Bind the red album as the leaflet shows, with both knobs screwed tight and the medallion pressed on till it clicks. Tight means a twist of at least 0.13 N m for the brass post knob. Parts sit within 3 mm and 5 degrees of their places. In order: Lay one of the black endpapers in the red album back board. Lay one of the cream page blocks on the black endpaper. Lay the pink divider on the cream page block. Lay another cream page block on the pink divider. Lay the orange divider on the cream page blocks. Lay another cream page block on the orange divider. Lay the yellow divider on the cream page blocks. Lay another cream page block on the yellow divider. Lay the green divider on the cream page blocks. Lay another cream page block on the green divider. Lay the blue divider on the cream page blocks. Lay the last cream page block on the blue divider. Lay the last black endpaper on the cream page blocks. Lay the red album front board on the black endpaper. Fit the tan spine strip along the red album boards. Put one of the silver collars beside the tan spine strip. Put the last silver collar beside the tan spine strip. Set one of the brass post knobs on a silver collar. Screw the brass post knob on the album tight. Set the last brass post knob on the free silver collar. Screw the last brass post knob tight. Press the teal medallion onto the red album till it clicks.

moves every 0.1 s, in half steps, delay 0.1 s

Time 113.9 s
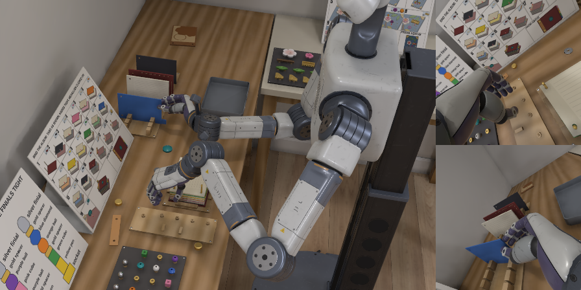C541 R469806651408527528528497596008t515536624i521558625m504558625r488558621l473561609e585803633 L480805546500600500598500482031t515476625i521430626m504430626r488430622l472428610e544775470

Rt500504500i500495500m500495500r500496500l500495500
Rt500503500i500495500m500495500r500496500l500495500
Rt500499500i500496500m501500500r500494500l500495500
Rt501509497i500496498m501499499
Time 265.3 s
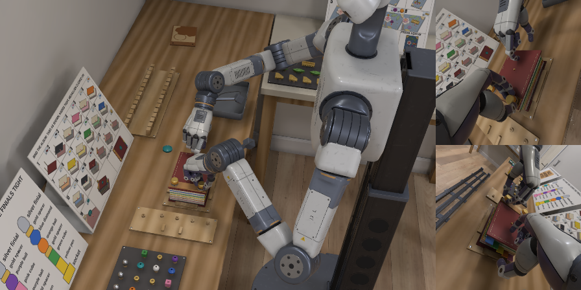C541 R502811599495598483474482405041t515508617i515586618m506543574r490540566l479539560e568775685 L504806561500600499557499418013t516468624i524440625m506439624r490460562l479461556e561792482

L498498502502616498500r500499497l500500498e420460497
L498498502502618498500
L498498502502618498500t500481493i498508497m499509496r500499497l500500498
L498498502502616500500l500499498
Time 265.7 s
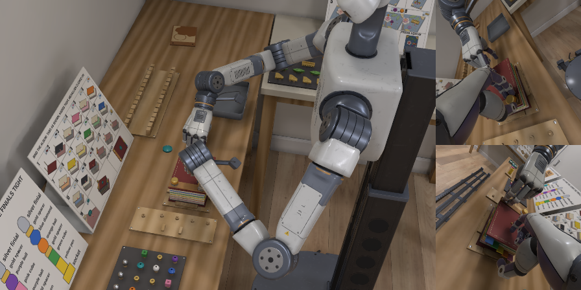C541 R502811599495598483474483405041t515508617i515586618m506543574r490540566l479539560e568775685 L504806561500600499483499401013t516468624i523440625m506439624r490459559l479460553e546784480

L500498502502618500500t500483494i499507498m499508497e408456544
L498498502500588498500t500492498i500504499m500504499l501500500e425454530
Lt500501500i501500500m501500500r500500501l500501501
L500498502500482500500t500503500i500498500m501498500
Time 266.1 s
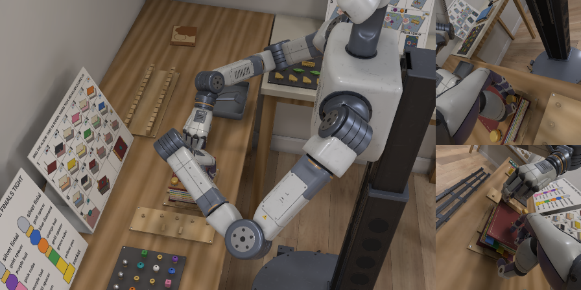C541 R502811599496598483474483405041t515508617i515586618m506543574r490540566l479539560e568775685 L503806561500600500422500437013t517468624i523439625m506439625r490459557l479459552e530776487

L502500500500430500500t499504500i500496500m500496500
L500500500500398500500t498505500i499494500m500494500r500500502l500500502
L500500500500386500500i500495500l500500503
L500500500500384500500r500501506
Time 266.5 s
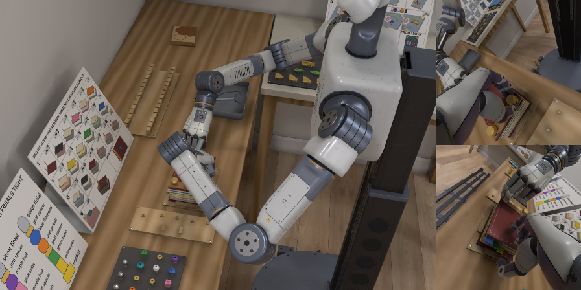C541 R502811599496598483474482405041t515508617i515586618m506543574r490540566l479539560e568775685 L503806561500600500447500415022t517472624i524435625m506435625r490459558l478460553e535777481

L502500500502384500500
L502498500502384502500m500499500r500501504l500500502e574528478
L500498500500384502500t499500500r500500502
L500500502500382502500r500500502e565558536
